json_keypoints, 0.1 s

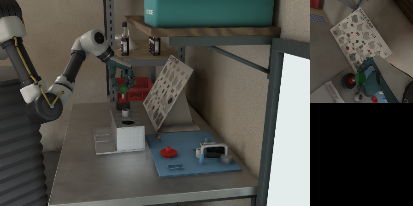R 396 -329 196, 1 -12 -99, 97 -25 4, 31, tips 5 21 123, 25 64 125, 9 70 125, -10 43 56, -22 42 50. Base. Camera -487 -1278 517, 72 63 -29, 66 -75 0
{"arm": {"points": [395.2, -315.1, 314.8, 371.4, -322.8, 194.6, 421.2, -335.9, 196.6], "thumb": [5.4, 20.7, 123.0], "index": [25.1, 64.3, 124.6], "middle": [8.7, 70.0, 125.0], "ring": [-10.3, 43.2, 55.7], "little": [-22.0, 41.6, 50.4]}, "base": [0.0, 0.0, 0.000]}

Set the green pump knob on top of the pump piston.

{"arm": {"points": [395.8, -316.7, 315.0, 377.6, -325.7, 195.2, 414.3, -335.3, 196.4], "thumb": [8.4, 31.7, 122.0], "index": [24.1, 60.3, 123.6], "middle": [7.7, 64.0, 124.0], "ring": [-10.4, 43.3, 55.3], "little": [-21.5, 41.6, 50.5]}, "base": [0.0, 0.1, 0.000]}
